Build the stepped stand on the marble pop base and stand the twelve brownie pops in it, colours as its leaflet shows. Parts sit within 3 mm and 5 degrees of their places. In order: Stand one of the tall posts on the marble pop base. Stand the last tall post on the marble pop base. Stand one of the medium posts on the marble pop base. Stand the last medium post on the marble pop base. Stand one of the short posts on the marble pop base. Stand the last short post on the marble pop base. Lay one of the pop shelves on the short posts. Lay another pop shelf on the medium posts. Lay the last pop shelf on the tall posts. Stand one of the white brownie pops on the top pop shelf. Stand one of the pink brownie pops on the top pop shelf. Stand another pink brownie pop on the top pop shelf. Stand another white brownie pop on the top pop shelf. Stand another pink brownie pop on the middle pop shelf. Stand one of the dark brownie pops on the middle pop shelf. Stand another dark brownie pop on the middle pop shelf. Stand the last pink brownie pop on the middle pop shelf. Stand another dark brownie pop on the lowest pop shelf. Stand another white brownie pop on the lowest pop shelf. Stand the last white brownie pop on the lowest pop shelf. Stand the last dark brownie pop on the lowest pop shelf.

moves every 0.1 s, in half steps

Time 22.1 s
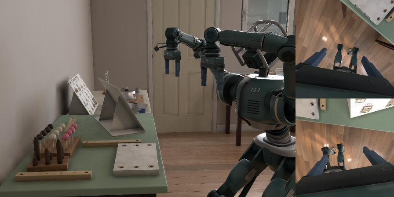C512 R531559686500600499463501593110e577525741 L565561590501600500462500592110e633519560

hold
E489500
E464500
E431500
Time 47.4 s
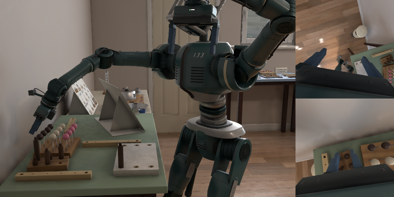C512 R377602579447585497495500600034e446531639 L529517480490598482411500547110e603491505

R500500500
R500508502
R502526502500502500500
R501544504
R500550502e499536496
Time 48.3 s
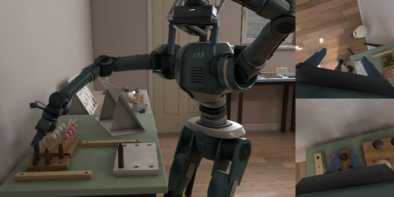C512 R377615579447585498496500600034e446540637 L529517480490598482411500547110e603491505

hold
hold
R500500500500500500480
hold
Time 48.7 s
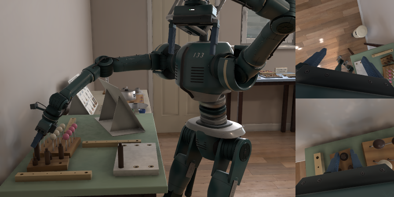C512 R377616579447585497496500600029e446541637 L529517480490598482411500547110e603491505

hold
hold
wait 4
R500498500
R500496500
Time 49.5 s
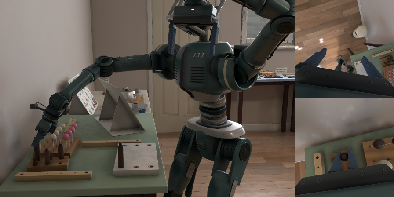C512 R377616579447585497496500600021e446541637 L529517480490598482411500547110e603491505

R500492500
R500486500
R500480500
R500474500
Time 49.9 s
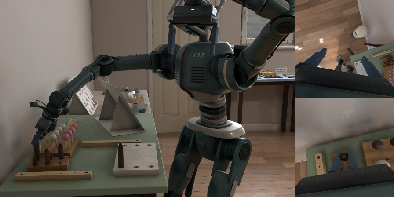C512 R377614579447585497496500600021e446539638 L529517480490598482411500547110e603491505

R506458503500502500500
R519438510500506500500
R543434520500512500500
R570446531500520500500
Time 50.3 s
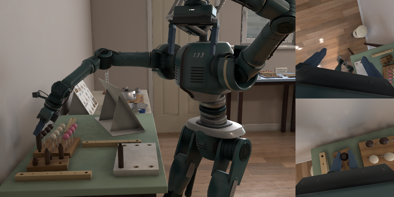C512 R381603581447585500500500600021e445530643 L529517480490598482411500547110e603491505

R588462541500524500500
R599474547500528500500
R605486550500530498500
R603496549500530498500
